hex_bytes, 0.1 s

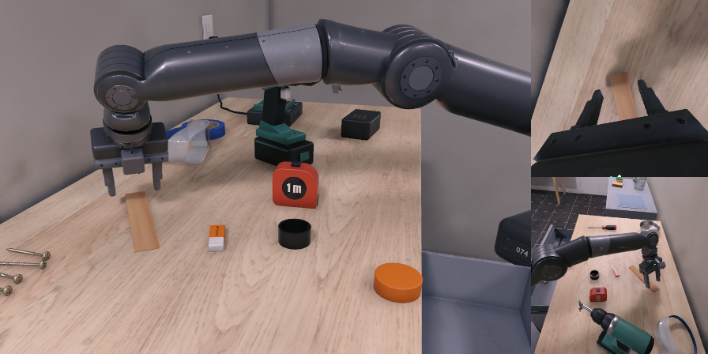R -228 307 725, -15 88 44, 95 0 33, 64. Camera 1244, 0 38 93, 100 1 0

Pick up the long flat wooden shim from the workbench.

7F57FF8138008008006B6
